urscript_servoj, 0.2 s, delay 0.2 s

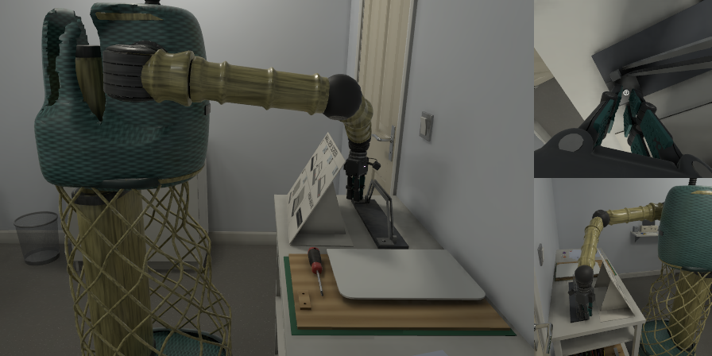R joints 85 -7 67 73 92 68 114, 687 303 30, 0 0 -100, -55 -83 0, 15. Torso joints 775. Base. Camera 514 -1235 568, -10 95 -30, 99 11 1
servoj([1.4883, -0.1155, 1.1737, 1.2828, 1.6032, 1.1802, 1.9939])
rq_move(221)
set_torso([0.775])
set_base([0.000, 0.000, 0.0000])

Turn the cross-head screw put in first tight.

servoj([1.4933, -0.0893, 1.1745, 1.3209, 1.5872, 1.1782, 1.1750])
rq_move(222)
set_torso([0.774])
set_base([0.000, 0.000, -0.0002])
